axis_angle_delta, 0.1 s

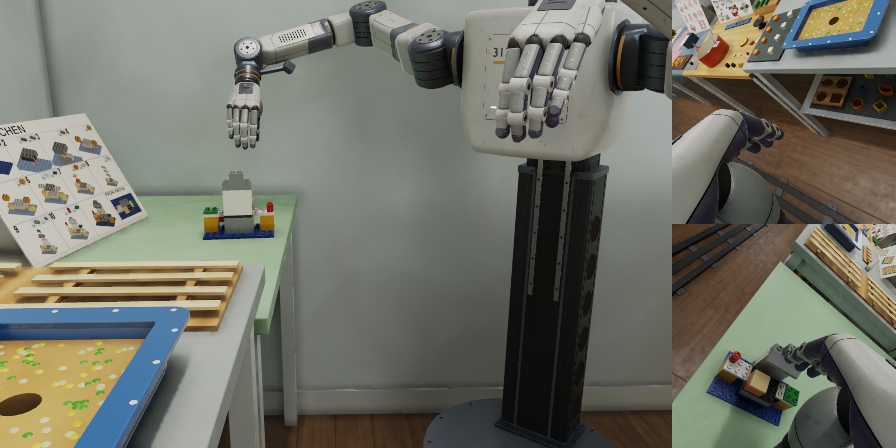R 220 -631 964, 0 0 -100, 77 64 0, 96, tips 15 -12 123, 21 106 124, 4 106 125, -12 107 122, -27 103 103. L 592 199 1085, 0 0 -100, -100 0 0, 96, tips 15 12 123, 21 -106 124, 4 -106 125, -13 -107 122, -28 -104 102. Base. Camera 1217 443 1150, -75 -61 -26, -63 77 -1

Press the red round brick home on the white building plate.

done
